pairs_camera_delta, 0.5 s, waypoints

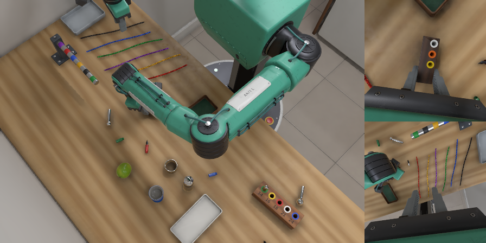R -197 -312 1151, 1 39 92, -51 -79 35, 30. L -132 -53 1359, 25 45 86, -29 88 -37, 31. Camera 2051, -1 -39 -92

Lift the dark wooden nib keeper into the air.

R: position x=+0 y=+0 z=+0 | L: position x=-1 y=-21 z=-48 rotation rx=+0.0 ry=+0.0 rz=-0.1 grip=-31
